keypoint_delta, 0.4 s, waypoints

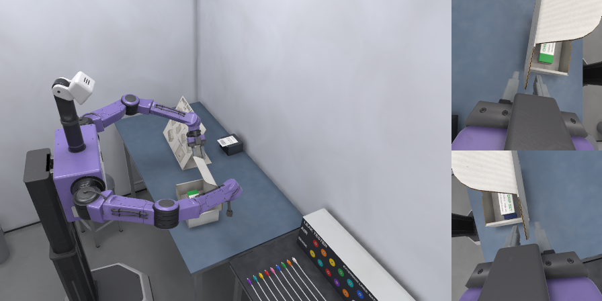R 32 1225 1196, -17 84 52, 93 -3 35, 34. L -89 1226 1509, 22 84 -50, -93 3 -36, 33. Base. Camera 2222, 3 61 79, 100 -4 0

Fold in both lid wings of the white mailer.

R500500500508500503493500497 L500500500508500503493500497 B500500500
